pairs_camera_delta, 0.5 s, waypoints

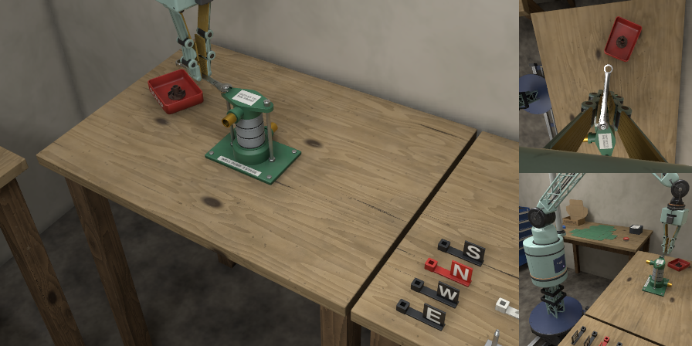R -129 -227 1502, 6 76 65, 75 -46 47, 13. Camera 997, -8 -75 -66

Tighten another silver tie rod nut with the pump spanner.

position x=+13 y=-8 z=+8 rotation rx=+1.7 ry=+8.7 rz=+7.1 grip=-13
